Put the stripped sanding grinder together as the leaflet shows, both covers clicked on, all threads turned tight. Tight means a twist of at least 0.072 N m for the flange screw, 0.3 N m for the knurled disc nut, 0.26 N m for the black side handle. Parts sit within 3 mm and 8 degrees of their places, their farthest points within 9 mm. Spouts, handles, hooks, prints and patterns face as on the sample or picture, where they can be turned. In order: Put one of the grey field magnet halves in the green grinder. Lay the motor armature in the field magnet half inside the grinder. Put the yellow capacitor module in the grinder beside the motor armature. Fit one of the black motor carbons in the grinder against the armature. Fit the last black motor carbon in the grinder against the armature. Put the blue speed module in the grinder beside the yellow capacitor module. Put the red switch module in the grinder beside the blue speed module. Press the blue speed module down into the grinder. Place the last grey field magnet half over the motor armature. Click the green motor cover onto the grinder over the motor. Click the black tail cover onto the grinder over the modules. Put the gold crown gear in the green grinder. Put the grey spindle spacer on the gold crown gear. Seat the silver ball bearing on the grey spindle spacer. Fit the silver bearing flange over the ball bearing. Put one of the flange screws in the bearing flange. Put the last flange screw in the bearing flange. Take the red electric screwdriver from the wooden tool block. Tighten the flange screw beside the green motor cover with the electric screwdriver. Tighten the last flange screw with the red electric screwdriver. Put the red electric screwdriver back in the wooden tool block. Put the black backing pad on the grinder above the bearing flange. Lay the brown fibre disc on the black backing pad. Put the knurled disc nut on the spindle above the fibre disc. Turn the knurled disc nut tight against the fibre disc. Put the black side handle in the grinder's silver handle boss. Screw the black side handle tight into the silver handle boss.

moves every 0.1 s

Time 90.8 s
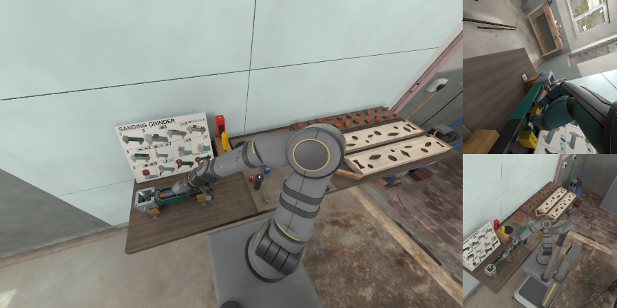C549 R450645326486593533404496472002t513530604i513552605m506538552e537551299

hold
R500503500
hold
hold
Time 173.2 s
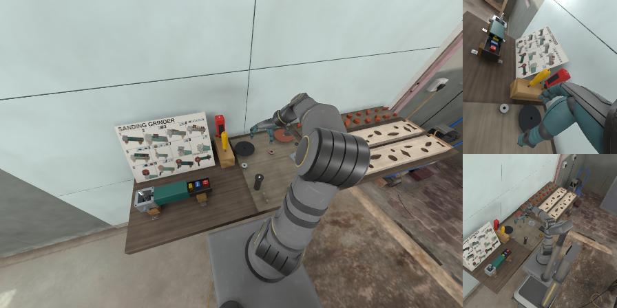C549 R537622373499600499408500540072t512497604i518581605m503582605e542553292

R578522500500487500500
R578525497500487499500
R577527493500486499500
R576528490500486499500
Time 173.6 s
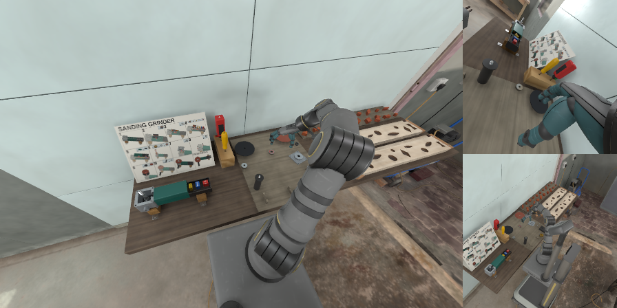C549 R561629372500600499404500526072t512497604i518581605m503582605e553560300

R574529486500485500500
R572530481500485500500
R570532476500484500500
R567534471500483499500
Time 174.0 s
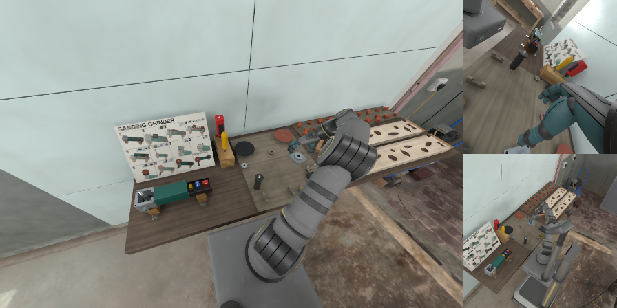C549 R581634368499600500401499511072t512497604i518581605m503582605e563565307

R562536464500482499500
R557537459500482499500
R548537456500482500500
R539536457500482500500
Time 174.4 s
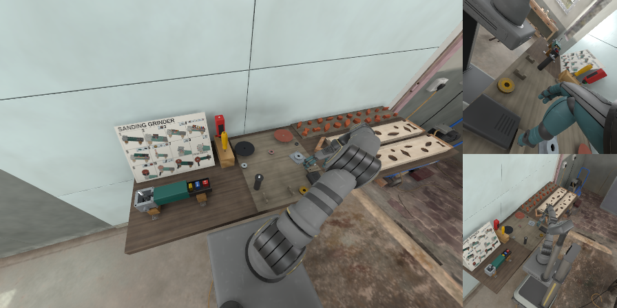C549 R598645356500600500400500492072t512497604i518581605m503582605e572575307

R526532465500484500500
R516526475500487499500
R508517486
R503509493500495499500
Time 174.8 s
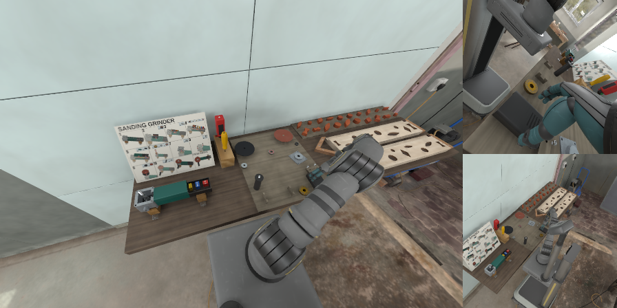C549 R604653348500600500402500479072t512497604i518581605m503582605e575579306

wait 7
R499500500
hold
hold
hold
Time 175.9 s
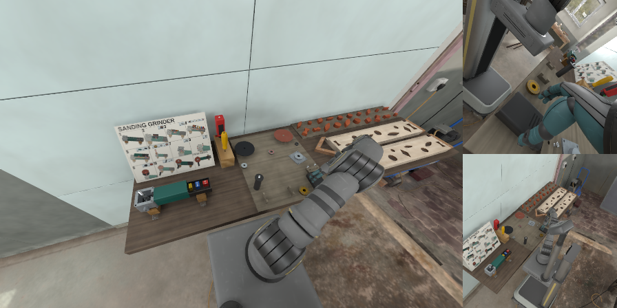C549 R604654347500600500402500478072t512497604i518581605m503582605e575579306

R499506500
R499513499
R499519499
R499520499
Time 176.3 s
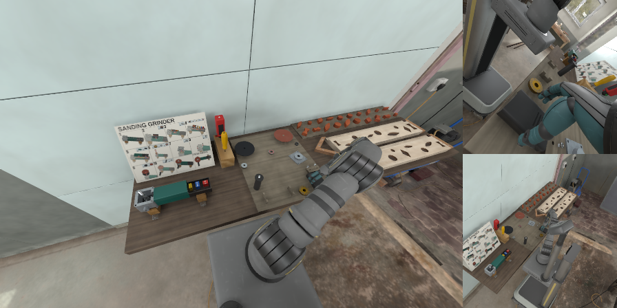C549 R604657347500600500402500478072t512497604i518581605m503582605e576580307

R499516500
R499512500
hold
hold
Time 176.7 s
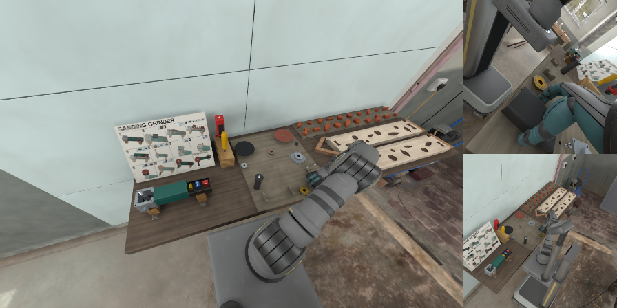C549 R603661347500600500402500478072t512497604i518581605m503582605e577581307

hold
Rt500504500i500497500m500497500
Rt500506500i500495500m500495500
Rt500506500i500495500m500495500
Rt500506500i500495500m500495500
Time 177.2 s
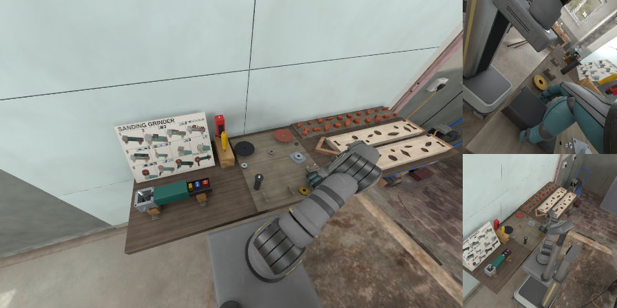C549 R603661347500600500402500478063t513502604i518577605m503578605e577581307

Rt500506500i500495500m500495500
Rt500506500i500495500m500495500
Rt500501500i500499500m500498500
Rt501511500i500494500m500497500
Rt501522498i500487499m500494499
Rt502530495i499481498m500491499
hold
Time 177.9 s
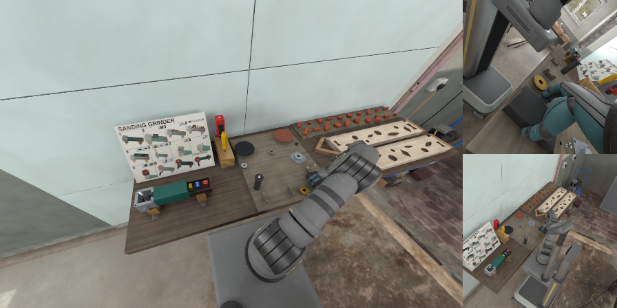C549 R603661347500600500402500478055t513506604i518573605m503574605e577581307

Rt502530495i499480498m500489499
hold
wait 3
Re497500505
Re494500508
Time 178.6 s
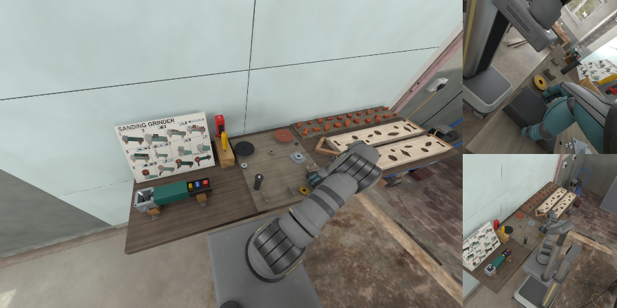C549 R603661347500600500402500478054t513506605i517573605m503573605e577581307

R499496502500502500500
R497488504500504500500
R491478513500508500500
R481470526500514500500
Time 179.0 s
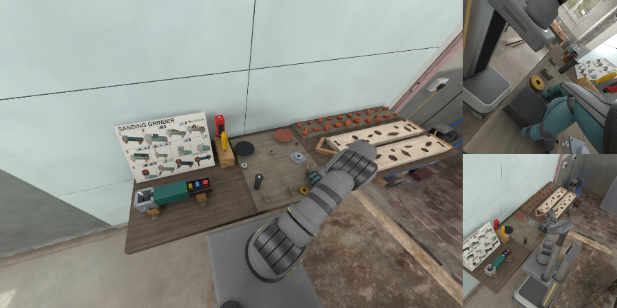C549 R604663346500600500402500480054t513506605i517573605m503573605e576584307

R469467539500519500500
R458466545500521500500
R448468545500522500500
R440469540500521500500
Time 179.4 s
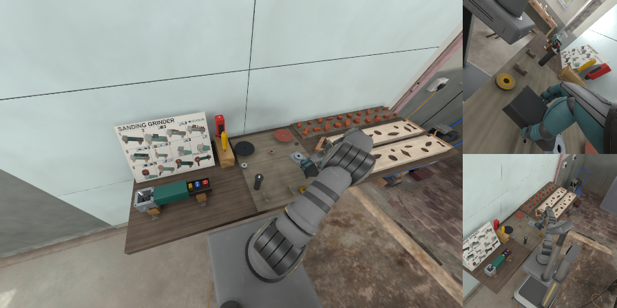C549 R594653358501600500400501500054t513506605i517573605m503573605e571577308

R434471534500520501500t501530494
R431472528500519501500
R428473521500519501500
R427474516500518500500
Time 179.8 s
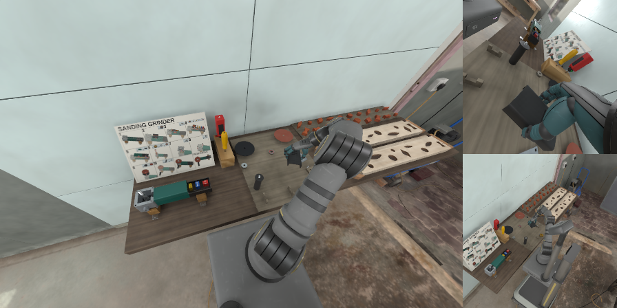C549 R574644368500600500402500521054t512507604i517573605m503574605e560567305

R425475511500517500500
R424476506500517500500
R424477502500517500500
R423478499501516501500
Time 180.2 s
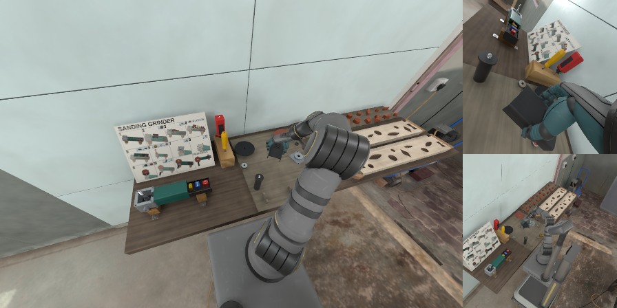C549 R551637371501600499408501539054t512507604i517573605m503574605e548557298

R423479497501516501500
R423481495500516501500
R423483492500516500500
R423485489500516500500
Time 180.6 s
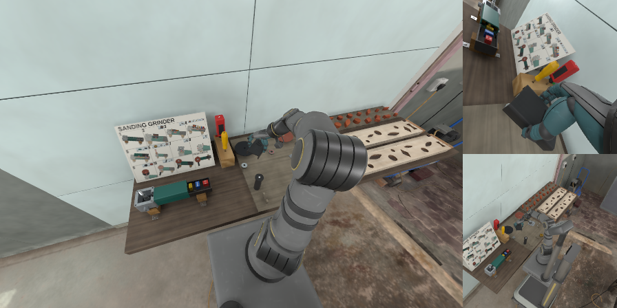C549 R528631369501600500416501554054t512507604i517573605m503574605e538552288

R423488487500516500500
R423491483500517501500
R424495480500517501500
R425498475500518501500
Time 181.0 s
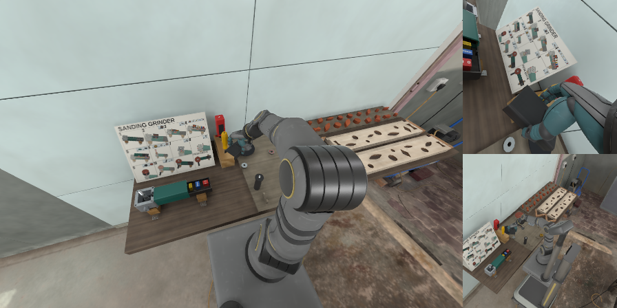C549 R504628365501600500426501568054t512507604i517573605m503574605e531549278

R428503470500519500500
R431507464500520500500
R436512458501521501500
R441516452501521501500
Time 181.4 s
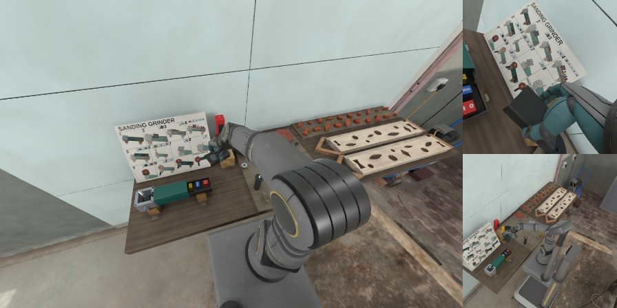C549 R483630355502600499441501581054t512507604i517573605m503574605e526549270

R450520448501522502500
R460524448500522501500
R472526454500521501500
R483526466499517500500
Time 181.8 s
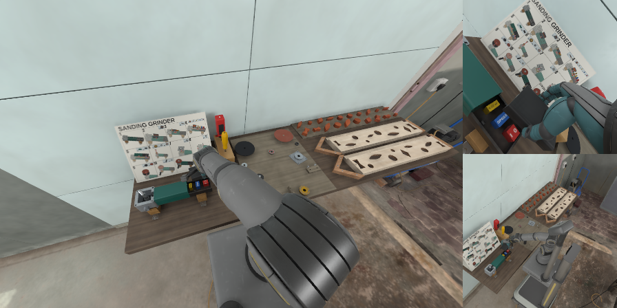C549 R469636339501600501461500592054t512507604i517573605m503574605e518552257

R491521479499512500500
R497513490499507501500
R499506496
hold
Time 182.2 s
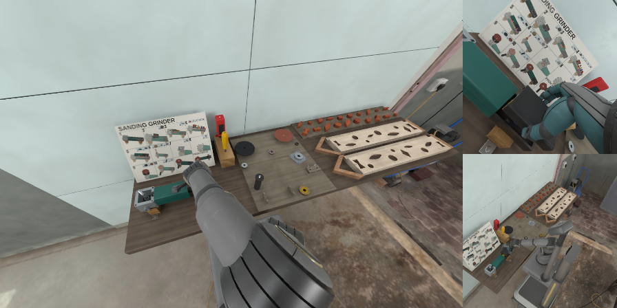C549 R467641334500600500471500596054t512507604i517573605m503574605e512555252

hold
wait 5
R502500502
hold
hold
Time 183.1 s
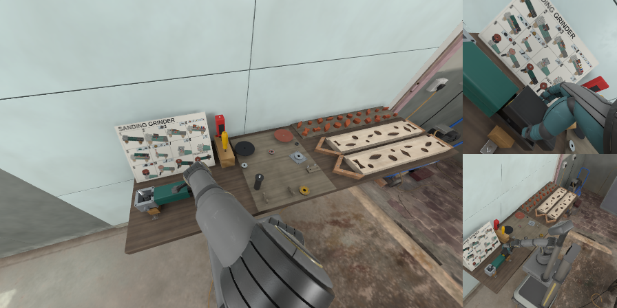C549 R467641334500600500471500596054t512507604i517573605m503574605e512554252

hold
hold
R501502500499500499500
R500505500498499499500
R500508500
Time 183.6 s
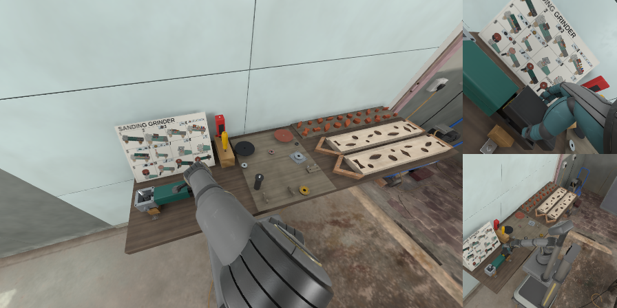C549 R467642334501600499471501596054t512507604i517573605m503574605e512554252

R499510500
R499510500
R498510500
hold
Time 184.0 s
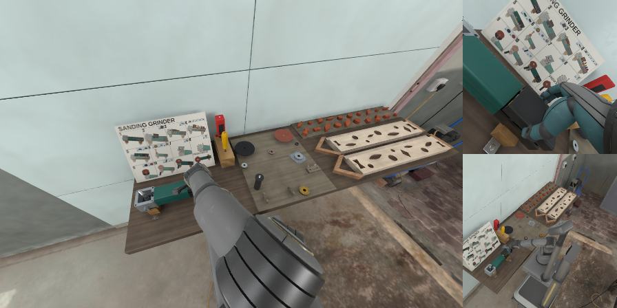C549 R467645333501600498470502595054t512507604i517573605m503574605e511554254

hold
hold
hold
hold
R501503501t502540489i500473496m501485497
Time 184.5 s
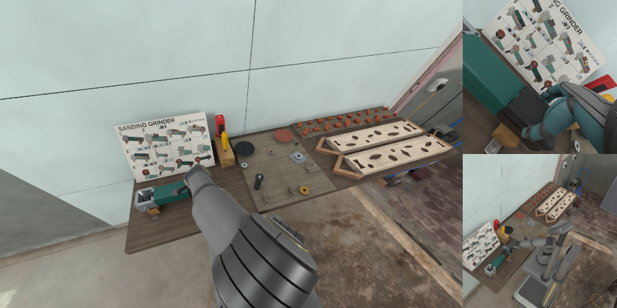C549 R466646333501600498470502595054t512507604i517573605m503574605e510554255

R501505501t503542488i500471495m501484497
R501508501t503543487
R501509501t504543487
R501509500500500499500
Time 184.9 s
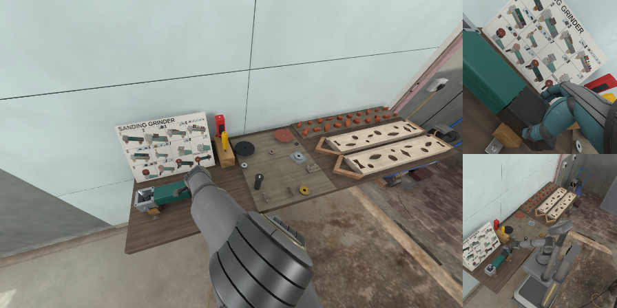C549 R466648333501600498470502595054t511507605i519572605m504573605e509555255

R501510500
R501510500499500499500
hold
hold
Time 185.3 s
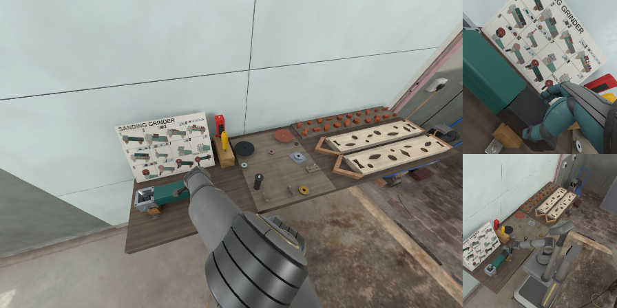C549 R466648334501600499470501596053t511506604i519572605m504573605e508555256

R501509500
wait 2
R501504500
R501500500500500500500t504534493i499479497m500489499
Rt501512500i499493500m500496500
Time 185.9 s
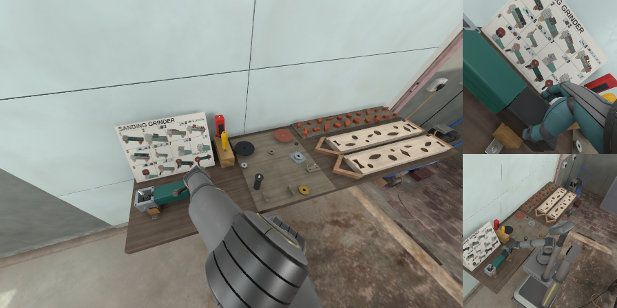C549 R466648334501600499471502596054t511506604i519572605m504573605e508555256

R501500500t500499500i500501500m500501500
Rt500499500i500501500m500501500
Rt500499500i500502500m500502500
Rt500498500i500502500m500502500
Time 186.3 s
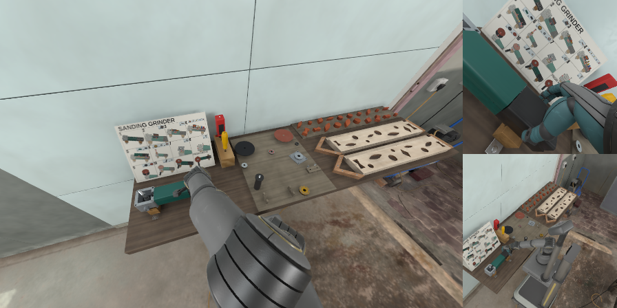C549 R466648333501600499471501596059t510503604i518575605m504575605e509555255

Rt501495499i500505500m500505500
Rt501491499i500510500m500509500
Rt502494500i500507500m500507500
Rt501498500i499502500m500503500
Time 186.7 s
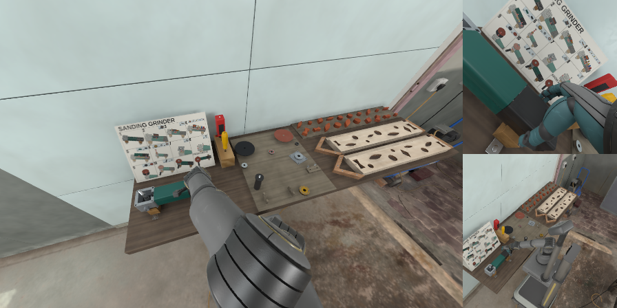C549 R466648333501600499471501596074t512496604i518583605m504583605e509555255

Rt501501501i499497500m500498500
hold
Ri500499500
Rt501501500
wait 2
R501495501
R502490501
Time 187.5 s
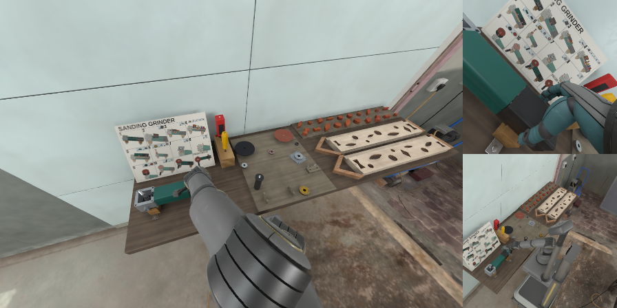C549 R466647333501600499471501596070t513498604i518581605m504581605e509555255

R502485501501500501500
R502483501t500503500i500497500m500497500
R502485501t500509500i500492500m500491500
R502489501t500512500i500488500m500488500
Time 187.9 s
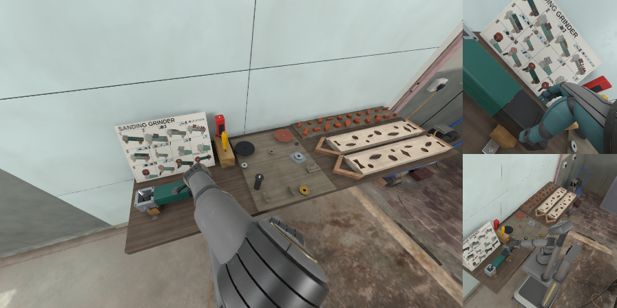C549 R467643333500600500471500596060t513503605i518575605m504576605e511555253

Rt500512500i500488500m500488500
R501498501t500512500i500488500m500488500
R501502501t500511500i500489500m500489500
R501506501t500503500i500497500m500499500
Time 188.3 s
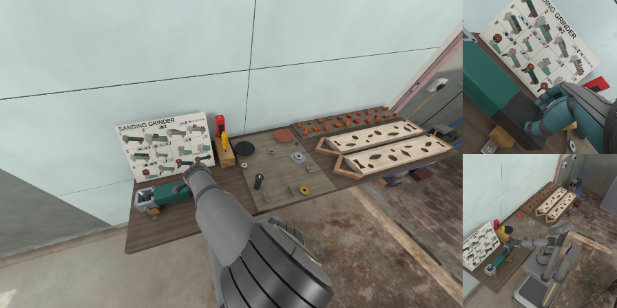C549 R467642333500600500471500596032t513517605i518561605m504561605e512554252

R501509501t501516497i500489498m500495499
R501510501t500502500i500498500m500497500
R501512501t500508498i500494499m500497499
R501514501t502522493i500487496m500493498
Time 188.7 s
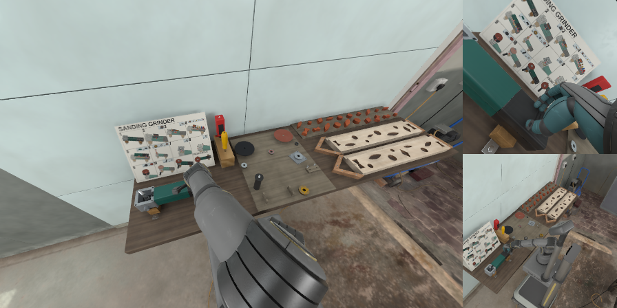C549 R466643334500600500471500596026t513518604i518556604m504559604e511555254

R501515501t503534486i499479492m500489496
R501515501t503533488i499483494
R500515504t503526491i500495498m500495499
Rt499482507i501517506m500510505
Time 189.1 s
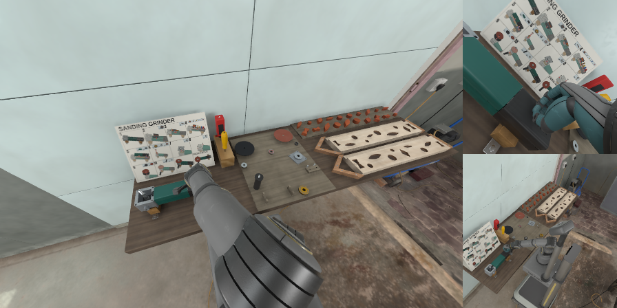C549 R466645334500600500470500596000t513536598i517542600m504548600e510554255

Rt500478507m499513506
Rt500475507i501517505m499516506
Rt500473506i501518505m499516506
Rt501471505i501519504m499516505
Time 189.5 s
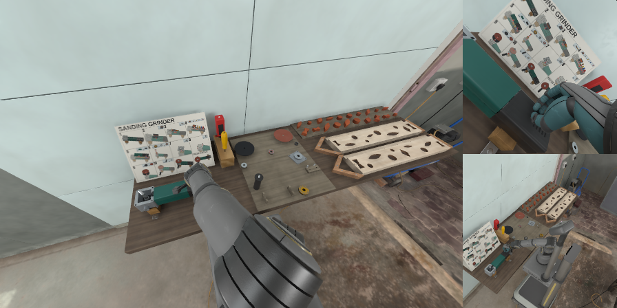C549 R466644335499600501471499596006t513533601i518549603m503554603e510554255

Rt501469504i501519504m499516505
R499501502500500500500t501468503i501520503m500516505
Rt501469503i500519503m500515505
R499502502t501472502i500517502m500514504
